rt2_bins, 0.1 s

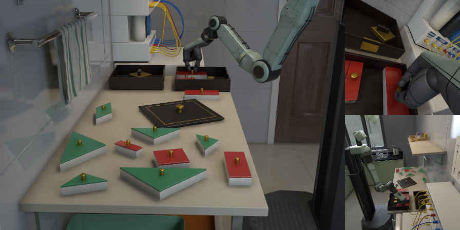R 537 -364 858, 1 -1 -100, 89 -46 2, 4, tips 19 39 148, 22 70 150, 8 54 76, -13 51 68. Base. Camera 415 1610 1332, 10 -93 -34, -99 -11 0

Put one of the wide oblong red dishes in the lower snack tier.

0 127 132 135 128 128 129 220 128 125 128 128 132 128 128 128 130 128 127 131 128 128 128
